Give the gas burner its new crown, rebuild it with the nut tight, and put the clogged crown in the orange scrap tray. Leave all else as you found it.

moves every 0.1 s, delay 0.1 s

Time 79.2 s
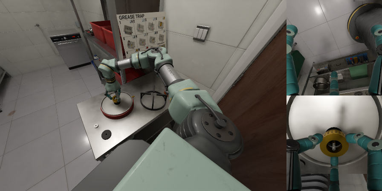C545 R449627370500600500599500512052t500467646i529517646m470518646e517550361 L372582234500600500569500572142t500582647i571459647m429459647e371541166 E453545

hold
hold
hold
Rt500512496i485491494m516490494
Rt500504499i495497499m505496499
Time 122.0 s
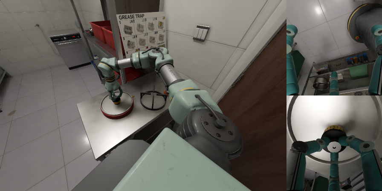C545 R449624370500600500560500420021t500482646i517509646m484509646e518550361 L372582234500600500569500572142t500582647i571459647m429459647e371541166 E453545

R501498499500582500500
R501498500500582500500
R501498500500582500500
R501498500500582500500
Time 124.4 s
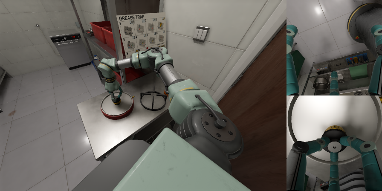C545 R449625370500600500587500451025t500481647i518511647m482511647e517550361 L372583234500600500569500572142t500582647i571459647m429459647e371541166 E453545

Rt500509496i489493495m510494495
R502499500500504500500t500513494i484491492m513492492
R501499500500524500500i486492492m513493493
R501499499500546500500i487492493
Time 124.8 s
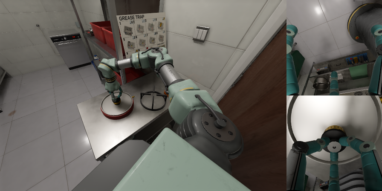C545 R449625370500600500587500450022t500482646i516510646m484510646e518550361 L372583234500600500569500572142t500582647i571459647m429459647e371541166 E453545

R501498499500564500500t500512495
R501498499500572500500m511491494
R502498500500576500500
R502498500500575500500
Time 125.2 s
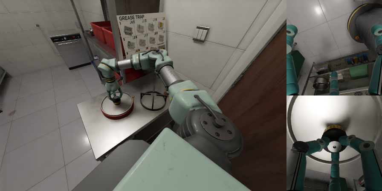C545 R449625370500600500537500407022t500482646i518508646m485512646e518552361 L372583234500600500569500572142t500582647i571459647m429459647e371541166 E453545

R501498500500568500500i484494492m510488493
R501498500500558500500t500513494i482494492m510487493
R500498500500551500500t500515493i480494490m512485491
R500498500500547500500t500513494i481496492m511487493
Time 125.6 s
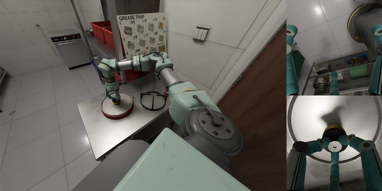C545 R449625370500600500460500408021t500483646i519507646m484508645e519556361 L372583234500600500569500572142t500582647i571459647m429459647e371541166 E453545

R499498500500545500500t500514493i478494489m514491492
R499498501500545500500t500515492i476494488m515490491
R500499500500545500500i475496488e498505499
R500499500501545501500i474498488m513488491
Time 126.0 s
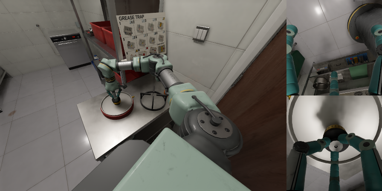C545 R449625371501600499425500433021t500484646i521505646m486510645e518557361 L372583234500600500569500572142t500582647i571459647m429459647e371541166 E453545

R500498500501544501500i473500488m512485491
R500498501501542501500
R499498501500531500500t501514493i473502488m512483490
R499498501t501514493i472503488m512482490
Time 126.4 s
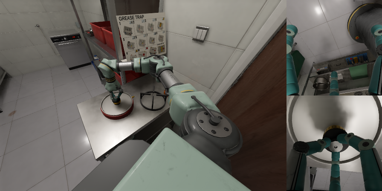C545 R449625371500600500403500475020t500484645i520503646m486512645e519559361 L372583235500600500569500572142t500582647i571459647m429459647e370541166 E453545

Rt501514493i472504488
R499498501501503501500t501514493i471505487m511482490
hold
hold
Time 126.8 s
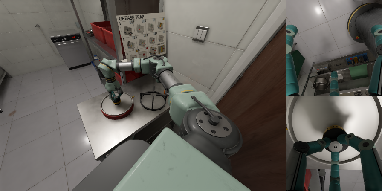C545 R449625371500600500401500485020t500484646i519505646m485511645e519560361 L372583235500600500569500572142t500582647i571459647m429459647e370541166 E453545

Rt501514493i472503488m512481490
R499498502500502500500
R499498503500508500500t501514493
R499498503500515501500t501514493
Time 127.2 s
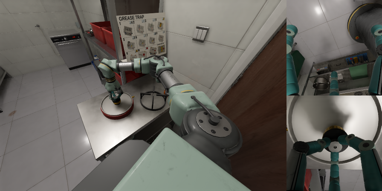C545 R449625371501600499401501487020t500484646i518506646m484510645e518560361 L372583235500600500569500572142t500582647i571459647m429459647e371541167 E453545

R499499503501514501500t501515493
R500498503501510501500t501515493
Rt501515493m512482490
Rt501515493
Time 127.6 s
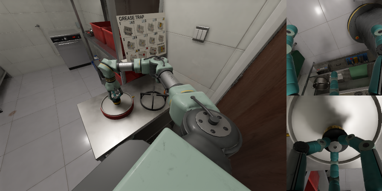C545 R449625371500600499400500499021t500483646i518506646m484510645e519561361 L372583235500600500569500572142t500582647i571459647m429459647e371541167 E453545

Rt501515493
Rt502515493
R499499503501502501500t502515493m512481490
R500499503501509501500t502515493
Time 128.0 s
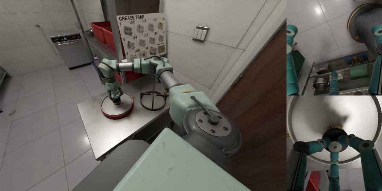C545 R449625371500600499400500500021t500483646i518506646m484510645e519561361 L372583235500600500569500572142t500582647i571459647m429459647e371541167 E453545

R500499503501515500500t502515493
R500499503501514500500t502515492
Rt502515492
R500499503501505501500t502515492
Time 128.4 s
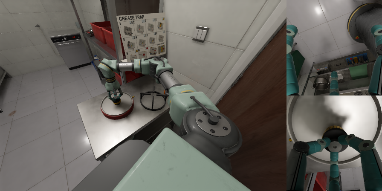C545 R449625371501600499401501512021t500483646i518506646m484509645e519561361 L372583235500600500569500572142t500582647i571459647m429459647e371541167 E453545

Rt502515492
Rt502515493
Rt502515493
R500498503501502500500t502515493
R501498503501509500500t502515492
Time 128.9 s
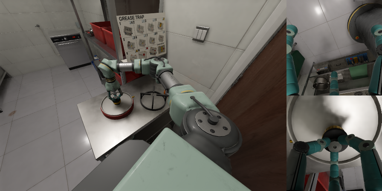C545 R449625371500600500401500514021t500483646i518506646m484509646e519561361 L372583235500600500569500572142t500582647i571459647m429459647e371541167 E453545

R501499503500515500500t502515492m512480489
R501499503500515501500t502515492
Rt502515492
R501498503501505501500t502515493
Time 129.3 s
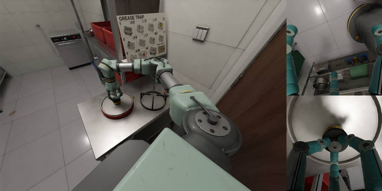C545 R449625371501600499403501525021t500483646i518506646m483509646e519562361 L372583235500600500569500572142t500582647i571459647m429459647e371541167 E453545

R499498504t502512494m514498494
Rt502510495i474499487m507510502
Rt502510495i475497487m506512503
Rt502507496i483494491m503506501
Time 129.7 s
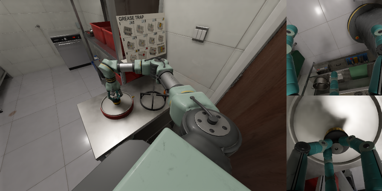C545 R450625370500600499404501529015t500487644i517509646m488491639e519562362 L372583235500600500569500572142t500582647i571459647m429459647e370541167 E453545

Rt501502499i493499498m502502500
Rt500499500i500501500m500500499
Rt500498500i501502500m498501500
Rt500498499i501504499m497503500
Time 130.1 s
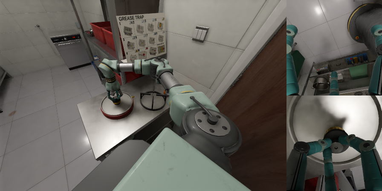C545 R449625371500600499404501529019t500485645i519507647m487490639e519562361 L372583235500600500569500572142t500582647i571459647m429459647e370541167 E453545

Rt500498499i501504500m496503501
Rt500491500i505507500m487511505
Rt500489501i506506500m486519507
Rt500490501m490517506
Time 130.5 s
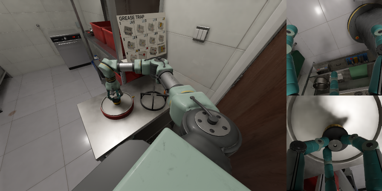C545 R449625371500600500404500530028t500479645i522512647m482494640e519562361 L372583235500600500569500572142t500582647i571459647m429459647e371541166 E453545

Rt500496501i501501500m498512503
Ri499499500m501507501
Rt500501500m502504501
hold
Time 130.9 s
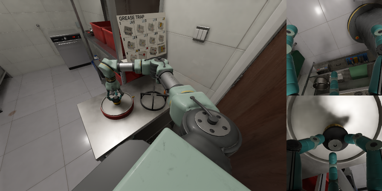C545 R449625371500600500404500529044t500470647i526516647m474512646e519562361 L372583234500600500569500572142t500582647i571459647m429459647e371541166 E453545

hold
R501497500t500499500m499501500
R501495500
R501486499
R503478500i501500500
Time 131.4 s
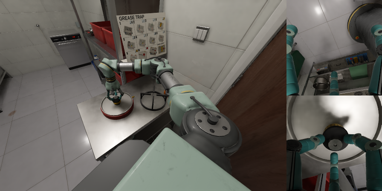C545 R449624371500600500404500529044t500470647i526515646m474515647e519562361 L372583234500600500569500572142t500582647i571459647m429459647e371541166 E453545

R509472502
R519472506500499500500
R536477512500498500500
R551482518500497500500
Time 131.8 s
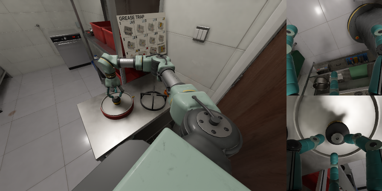C545 R451617372500600500404500529045t500470647i526515646m474515647e522558362 L372583234500600500569500572142t500582647i571459647m429459647e371541166 E453545

R562487522500496500500
R567491523500496500500
R570495524500496499500
R570498524500496499500
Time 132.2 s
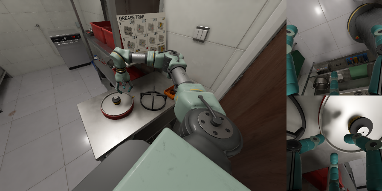C545 R468613378499600500403499525045t500470647i526515646m474515647e538555362 L372583234500600500569500572142t500582647i571459647m429459647e371541166 E453545

R570500524500496499500
R569501524500496500500
R569503524500496500500
R569505524500496500500
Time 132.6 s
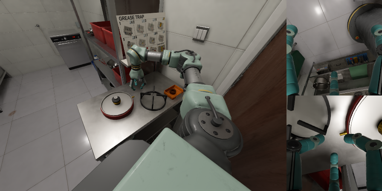C545 R490613386500600500402500521045t500470647i526515646m474515647e556554359 L372583235500600500569500572142t500582647i571459647m429459647e371541166 E453545

R567509523
R563512521500497499500
R551515517500497499500
R537516512
